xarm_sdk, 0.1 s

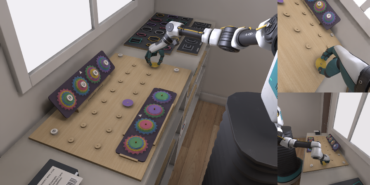R 430 -636 35, 2 0 -100, 98 18 2, 32, tips 15 23 124, 23 69 125, 6 72 126, -10 40 61, -21 39 55. Base. Camera 378 585 756, 9 -79 -61, -99 -13 2
arm.set_servo_cartesian([430.1, -636.0, 35.0, 178.9, 0.0, 100.2])
arm.set_gripper_position(282)
arm.move_thumb(15.1, 23.5, 123.8)
arm.move_index(23.3, 68.9, 125.0)
arm.move_middle(6.1, 71.6, 125.6)
arm.move_ring(-9.9, 39.8, 61.2)
arm.move_little(-20.7, 39.2, 55.1)
base.move(0.0, 0.0, 0.0)

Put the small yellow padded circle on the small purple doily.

arm.set_servo_cartesian([429.7, -636.1, 36.2, 178.9, -0.1, 100.2])
arm.set_gripper_position(150)
arm.move_thumb(16.0, 30.3, 122.3)
arm.move_index(22.9, 65.9, 124.3)
arm.move_middle(6.1, 64.6, 123.6)
arm.move_ring(-9.9, 40.3, 58.3)
arm.move_little(-20.4, 39.1, 53.9)
base.move(-0.1, -0.1, 0.0)
